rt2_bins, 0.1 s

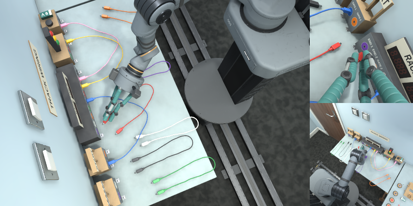R 660 73 58, 74 48 -47, 39 26 88, 14. Base. Camera 575 348 1078, -10 -25 -96, -93 37 0

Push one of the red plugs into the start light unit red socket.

0 127 123 146 128 128 123 255 128 128 128
